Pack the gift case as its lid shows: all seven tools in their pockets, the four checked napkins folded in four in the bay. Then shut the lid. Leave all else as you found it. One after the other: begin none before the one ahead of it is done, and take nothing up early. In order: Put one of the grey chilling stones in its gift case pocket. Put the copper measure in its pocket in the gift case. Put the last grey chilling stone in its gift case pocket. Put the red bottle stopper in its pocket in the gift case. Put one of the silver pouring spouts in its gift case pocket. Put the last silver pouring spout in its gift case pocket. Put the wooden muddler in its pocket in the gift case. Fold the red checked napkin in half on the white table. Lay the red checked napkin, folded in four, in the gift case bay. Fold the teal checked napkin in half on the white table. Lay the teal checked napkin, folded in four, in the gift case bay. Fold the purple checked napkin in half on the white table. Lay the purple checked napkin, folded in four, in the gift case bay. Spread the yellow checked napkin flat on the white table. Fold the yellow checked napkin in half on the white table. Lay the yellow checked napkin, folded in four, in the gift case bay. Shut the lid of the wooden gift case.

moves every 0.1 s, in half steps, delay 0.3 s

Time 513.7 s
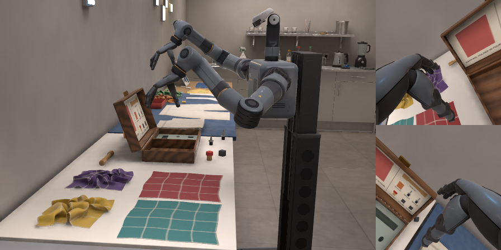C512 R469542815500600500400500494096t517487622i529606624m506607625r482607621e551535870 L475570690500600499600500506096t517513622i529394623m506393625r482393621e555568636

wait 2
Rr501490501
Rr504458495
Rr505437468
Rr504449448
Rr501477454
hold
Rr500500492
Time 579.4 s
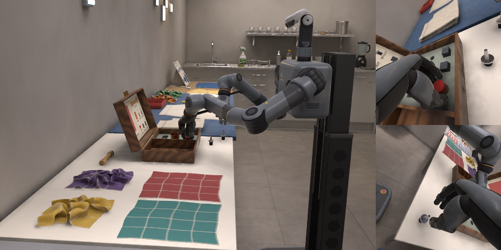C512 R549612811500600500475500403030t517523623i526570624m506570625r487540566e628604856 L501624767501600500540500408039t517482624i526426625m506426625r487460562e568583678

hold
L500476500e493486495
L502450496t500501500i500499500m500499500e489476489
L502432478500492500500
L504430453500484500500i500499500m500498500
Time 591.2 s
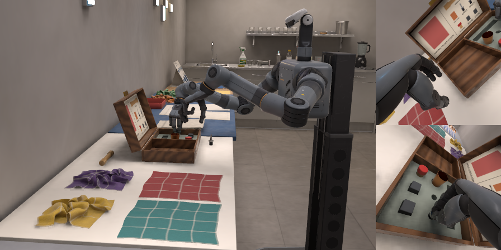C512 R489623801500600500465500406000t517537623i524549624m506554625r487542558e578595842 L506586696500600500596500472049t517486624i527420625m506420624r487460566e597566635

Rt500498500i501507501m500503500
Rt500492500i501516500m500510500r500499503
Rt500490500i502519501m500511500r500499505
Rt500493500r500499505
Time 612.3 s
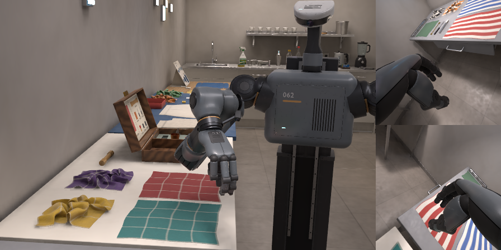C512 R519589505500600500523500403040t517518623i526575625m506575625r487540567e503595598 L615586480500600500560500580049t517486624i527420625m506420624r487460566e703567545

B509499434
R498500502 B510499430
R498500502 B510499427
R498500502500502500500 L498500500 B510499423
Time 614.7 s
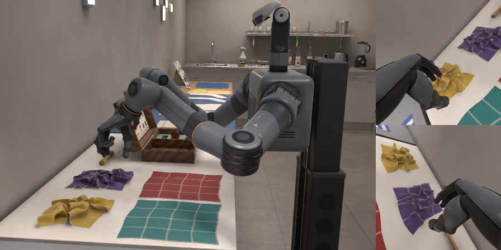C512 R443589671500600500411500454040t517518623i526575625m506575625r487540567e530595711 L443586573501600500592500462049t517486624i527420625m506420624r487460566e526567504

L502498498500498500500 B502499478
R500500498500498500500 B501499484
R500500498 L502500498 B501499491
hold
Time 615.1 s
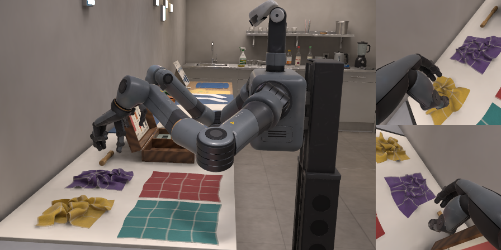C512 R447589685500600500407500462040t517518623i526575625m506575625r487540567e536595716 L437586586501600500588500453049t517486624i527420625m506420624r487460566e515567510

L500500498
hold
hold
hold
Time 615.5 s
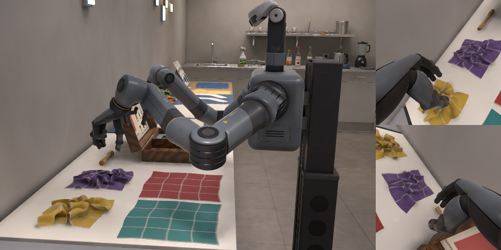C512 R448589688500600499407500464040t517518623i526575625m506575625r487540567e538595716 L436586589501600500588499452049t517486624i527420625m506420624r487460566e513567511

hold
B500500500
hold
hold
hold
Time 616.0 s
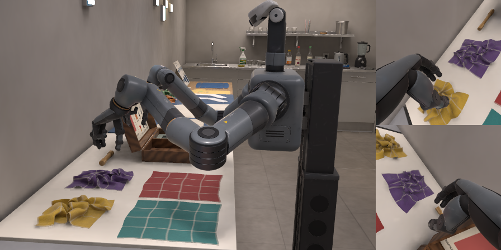C512 R448589688500600500407500464040t517518623i526575625m506575625r487540567e538595716 L436586589501600500588499452049t517486624i527420625m506420624r487460566e513567511

hold
R486506499504506502500
R470512499508512501500
R454518498514516503500
R441524498518520504500
R438528498518522504500
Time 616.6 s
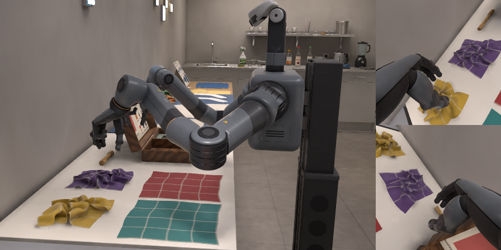C512 R446590688500600502406501466040t517518623i526575625m506575625r487540567e537595716 L437586589501600500588500452049t517486624i527420625m506420624r487460566e513567511

R438526498518524504500
R435526496518524504500
R435528496520522504500t500499500i500501500m500501500
R436536502521522506500
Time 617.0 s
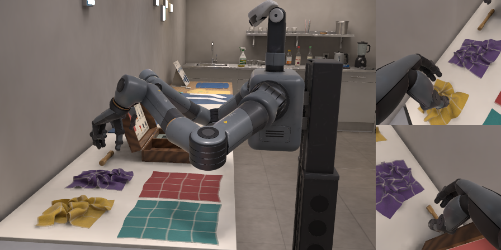C512 R432595688500599516401502483040t517518623i526575625m506575625r487540567e529591712 L436586589501600500588500452049t517486624i527420625m506420624r487460566e513567511

R441544510519522506500
R452556523514516503500
R463564534510510501500
R472564539506508501500
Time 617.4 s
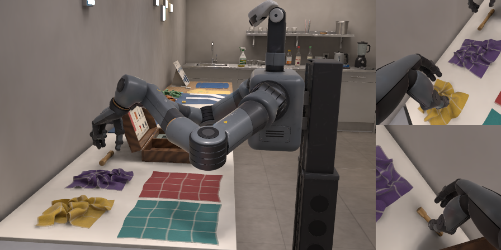C512 R419603689501596529400501500042t517518623i526576625m506576625r487540567e521587706 L436586589501600500588500452049t517486624i527420625m506420624r487460566e513567511

R477558536504506502500
R485546528504504502500
R490534519502504502500
R495518511
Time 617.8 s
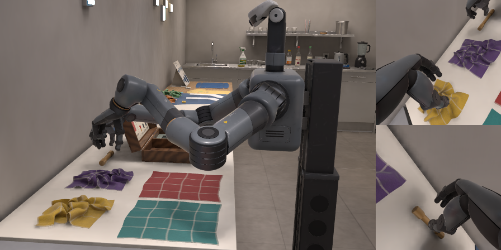C512 R413614696503594534400501507042t517518623i526576625m506576625r487540567e519587703 L436586589501600500588500452049t517486624i527420625m506420624r487460566e513567511

hold
hold
hold
R503514508i500499500m500499500
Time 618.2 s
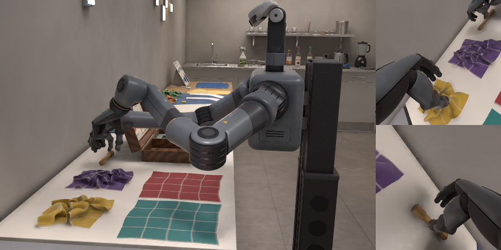C512 R411620700503593535400500509042t517518623i526576625m506576625r487540567e519587702 L436586589501600500588500452049t517486624i527420625m506420624r487460566e513567511

R504530518t500501500
R504536522
R502534520
R502538518
R503536514
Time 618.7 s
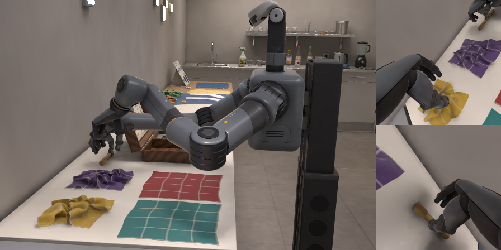C512 R411624702503593535400500509041t517518623i526575625m506575625r487540567e521589703 L436586589501600500588500452049t517486624i527420625m506420624r487460566e513567511

R503522508
R500506502
hold
hold
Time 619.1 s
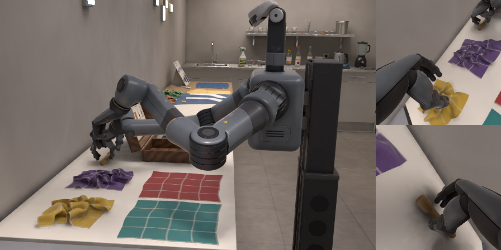C512 R412632706503593535400500509040t517518623i526575625m506575625r487540567e522590703 L436586589501600500588500452049t517486624i527420625m506420624r487460566e513567511

hold
Rt500502500i500496500m500497500
Rt500505500i499494500m500495500
Ri499494500m500495500
Rt500504500i499494500m500495500
Rt500504500i499494500m500495500
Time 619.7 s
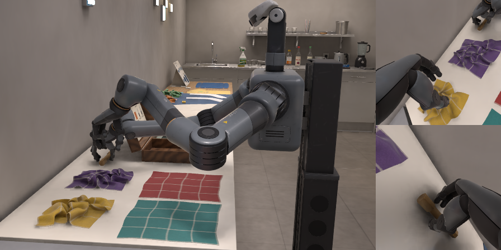C512 R412632706503593535400500509039t517519623i526574625m506575625r487540567e522590703 L436586589501600500588500452049t517486624i527420625m506420624r487460566e513567511

Rt500504500i499493500m500495500
Rt500504500i499493500m500495500
Rt500504500i499493500m500495500
Rt500504500i499493499m500495500
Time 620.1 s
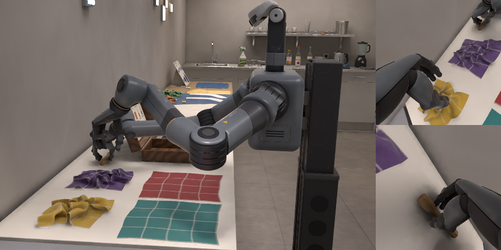C512 R412632706503593535400500509025t517525624i525565625m506567625r487540567e522590703 L436586589501600500588500452049t517486624i527420625m506420624r487460566e513567511

Rt500499500i500498499m500495500
Rm500494500
Rm500494500
Rt500501500m500494500
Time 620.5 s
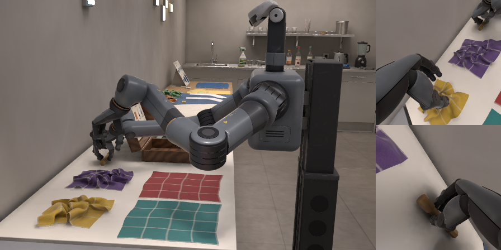C512 R412632706503593535400500509017t517527624i525559625m506562625r487540567e522590703 L437586589501600500588500452049t517486624i527420625m506420624r487460566e513567511

Rt501507499i500498500m500499499
Rt501513497i500495499m500497497r500501498
Rt502519495i499493498m500495496r500500497
Ri499492497m500493496
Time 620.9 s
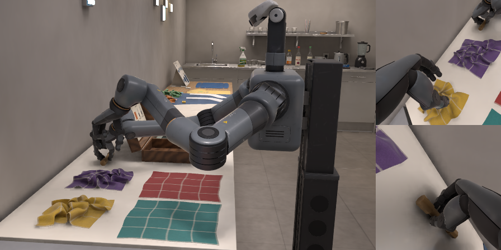C512 R412632706503593535400500509015t516525624i525559624m506556626r487540567e522590703 L437586589501600500588500452049t517486624i527420625m506420624r487460566e513567511

Ri499491497m500492497r500500497
Rr500500497
Rr500500497
Rm500494497r500500497
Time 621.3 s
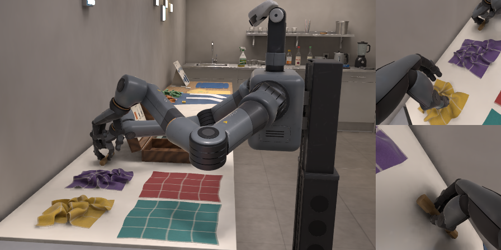C512 R412632706503593535400500509012t516529623i525558625m506556624r487540564e522590703 L437586589501600500588500452049t517486624i527420625m506420624r487460566e513567511

R500500500
R500488496r500501497
R499472488
R498456478
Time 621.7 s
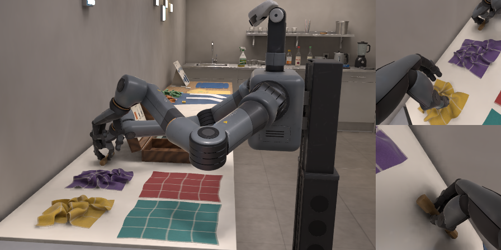C512 R412632706503593535400500509012t516529623i524558625m506556624r487540560e522590703 L437586589501600500588500452049t517486624i527420625m506420624r487460566e513567511

R499448468r500501499
R500452456
R499460448
R499466444e482488484
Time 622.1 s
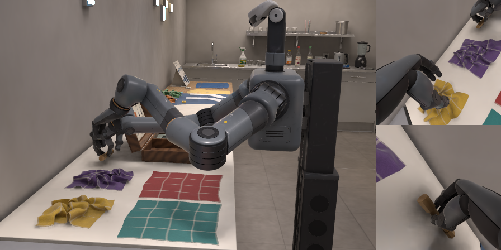C512 R412625702503593535400500509011t516529623i524558625m506556624r487541558e521589703 L436586589501600500588499452049t517486624i527420625m506420624r487460566e513567511

R501468444
R502468441
R505468443
R515472448
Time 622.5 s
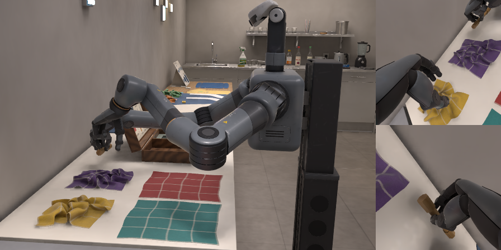C512 R411616690503593535400500509011t516529623i524558625m506556624r487542557e517587699 L436586589501600500588499452049t517486624i527420625m506420624r487460566e513567511

R527474451
R536480460
R539482470i499490496r500501499
R534488479
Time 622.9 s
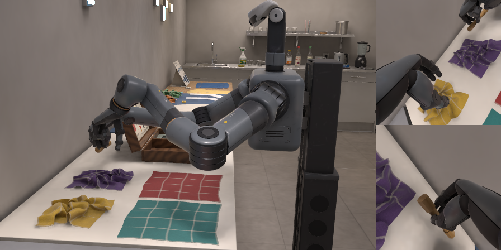C512 R414611679503593535400500509011t516529623i524558625m506556624r487542557e516586696 L436586589501600500588499452049t517486624i527420625m506420624r487460566e513567511

R525492484
R513496491
hold
hold
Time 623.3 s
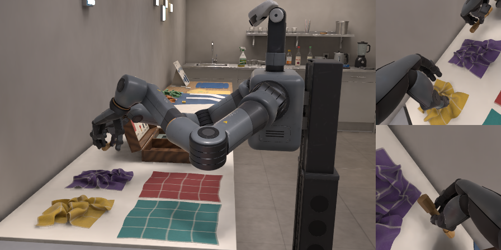C512 R421607673503593536400500509011t516529623i524558625m506556624r486543556e518590695 L437586589501600500588499452049t517486624i527420625m506420624r487460566e513567511

hold
R520498498
R542496494502500500500
R564496494504500500500
R578496492506502499500e534526523
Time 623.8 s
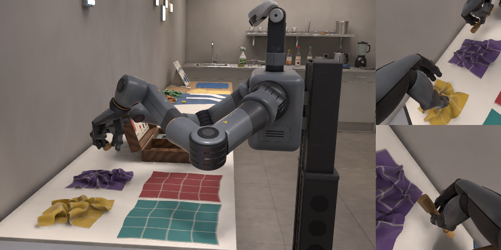C512 R422607673503593536400500509011t516529623i524558625m506556624r486543556e518590695 L436586589501600500588499452049t517486624i527420625m506420624r487460566e513567511

R584496492e536526523
R585494490504500498500
R585494490506500497500
R585496490506502497500m500495498
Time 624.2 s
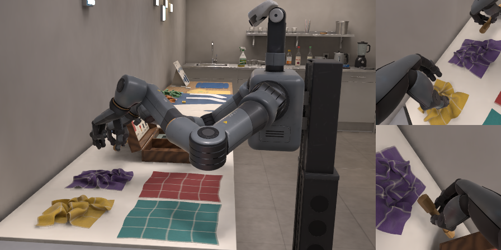C512 R434607671503592538400500509011t516529623i524558625m506556624r486543556e524595699 L437586589501600500588499452049t517486624i527420625m506420624r487460566e513567511

R584496498506502497500
R579496510
R562496538504500500500
R540498564
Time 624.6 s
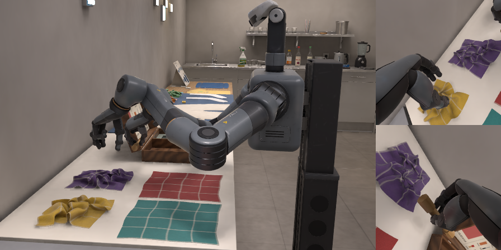C512 R452606669503591541400500509011t516529623i524558625m506556624r486543556e533601702 L436586589501600500588499452049t517486624i527420625m506420624r487460566e513567511

R522500580e549494549
R510502585500502498500e547490550
R507500588
R508500586
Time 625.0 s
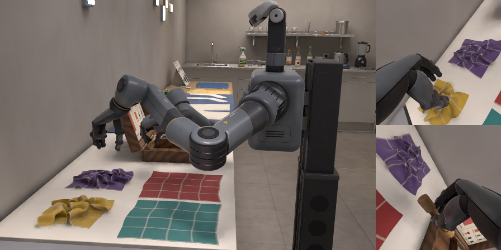C512 R466605676503590544400499509011t516529623i524558625m506556624r486543556e543604709 L437586589501600500588500452049t517486624i527420625m506420624r487460566e513567511

R508500586
R508500586502500500500
R508500586
R508500586
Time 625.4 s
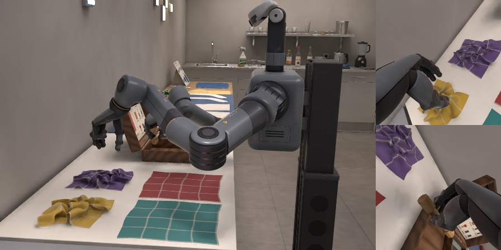C512 R468605694504590543400500509011t516529623i524558625m506556624r486543556e554602719 L436586589501600500588499452049t517486624i527420625m506420624r487460566e513567511

R508500586
R508500586
R508500586
R508500586
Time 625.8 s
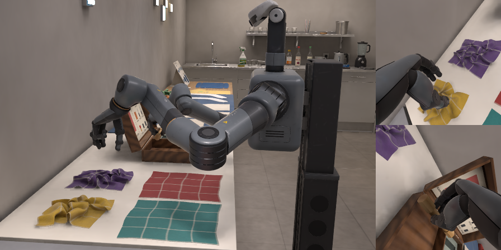C512 R469605715504590543400500509011t516529623i524558625m506556624r486543556e566599726 L436586589501600500588500452049t517486624i527420625m506420624r487460566e513567511

R506500586
R504502586502502500500
R502504586
R500506584
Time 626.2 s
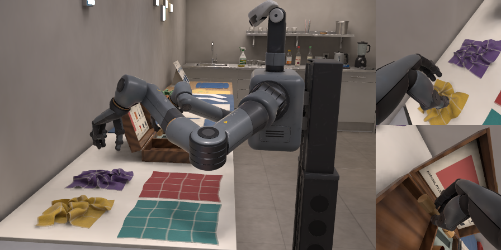C512 R471605733504590543400500509011t516529623i524558625m506556624r486543556e573596729 L437586589501600500588500452049t517486624i527420625m506420624r487460566e513567511

R498508585
R498506585
R498506585t504516496i499489496
R498508585
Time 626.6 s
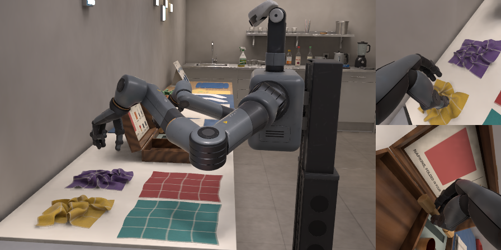C512 R471606749504590544400500509011t516529623i524558625m506556624r486543556e576594731 L437586589501600500588500452049t517486624i527420625m506420624r487460566e513567511

R496516583
R495524575
R495542551
R495552529
